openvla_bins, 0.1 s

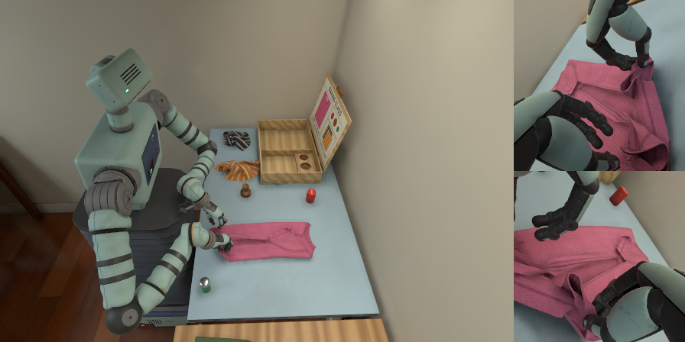R -130 299 1115, -2 72 70, 91 -27 31, 0, tips 14 35 102, 16 48 104, 4 48 104. L -163 214 1184, -2 72 70, -95 -22 21, 16, tips 10 -25 105, 22 -55 104, 3 -53 105. Base. Camera 1042, 2 -72 -70

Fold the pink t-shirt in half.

128 128 128 128 128 128 0 128 128 128 128 128 128 128 128 128 124 129 128 128 128 128 73 129 130 128 128 127 128 128 127 128 128 128 128
